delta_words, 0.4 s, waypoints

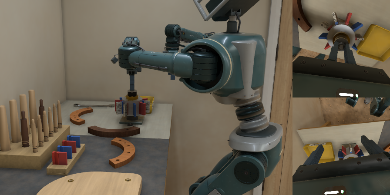R 124 304 1619, -1 100 0, 3 0 -100, 110. L -65 361 1594, 0 100 0, -1 0 100, 18. Base. Camera 1271, 0 25 97, 100 -1 0

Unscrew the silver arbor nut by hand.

R right 0 L ccw 55 close 18 B500500500
